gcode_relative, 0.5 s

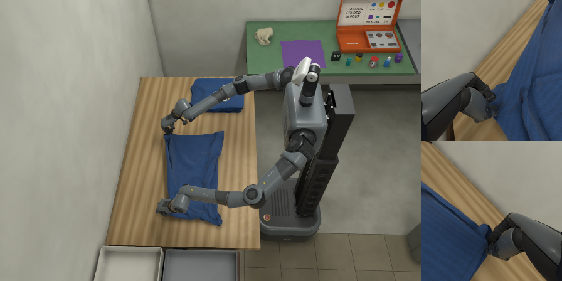R 771 -146 76, 2 1 -100, 98 22 2, 0, tips 15 38 124, 24 53 125, 6 50 125, -13 48 121. L 721 351 56, 1 0 -100, -94 34 -1, 2, tips 16 -35 124, 24 -54 125, 6 -53 125, -13 -47 121. Base. Camera 381 1107 1758, 7 -58 -81, -100 -5 -5

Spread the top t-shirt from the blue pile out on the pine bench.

T1 G91 G1 X-9.8 Y-18.5 Z26.3 A0.4 B-2.5 C-3.1 S0.6
T2 G91 G1 X-6.5 Y-5.7 Z30.3 A-0.8 B-2.6 C3.3 S0.0
